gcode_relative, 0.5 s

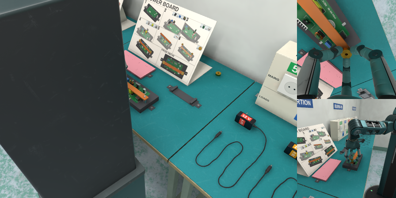R 348 -331 74, -1 2 -100, 86 51 0, 20, tips 0 -19 152, 16 9 152, -16 9 152. Base. Camera -426 51 754, 57 -41 -71, -60 -80 -2

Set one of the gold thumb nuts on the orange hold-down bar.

G91 G1 X0.0 Y0.0 Z0.0 A0.0 B0.0 C0.0 S27.3
M100 (thumb) 0.0 -10.5 3.3
M100 (index) 12.9 8.1 5.6
M100 (middle) -11.6 10.0 5.5
